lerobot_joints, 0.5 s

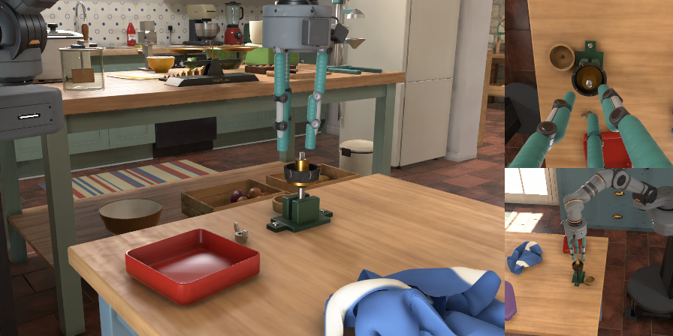R joints -20 -14 45 64 -24 85 68, 583 313 142, -1 0 -100, 85 53 -1, 38. Torso joints 704. Base. Camera 1077 -346 314, -64 73 -26, 75 66 0
{"j1.pos": -20.0, "j2.pos": -14.4, "j3.pos": 45.0, "j4.pos": 63.8, "j5.pos": -24.5, "j6.pos": 85.4, "j7.pos": 67.6, "grip.pos": 30, "t1.pos": 704.3, "forward.pos": 0.0, "left.pos": 0.0, "turn_left.pos": 0.0}

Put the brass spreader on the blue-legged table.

{"j1.pos": -21.3, "j2.pos": -14.4, "j3.pos": 50.3, "j4.pos": 61.3, "j5.pos": -23.0, "j6.pos": 81.7, "j7.pos": 68.4, "grip.pos": 10, "t1.pos": 704.3, "forward.pos": 0.1, "left.pos": 0.0, "turn_left.pos": 0.0}
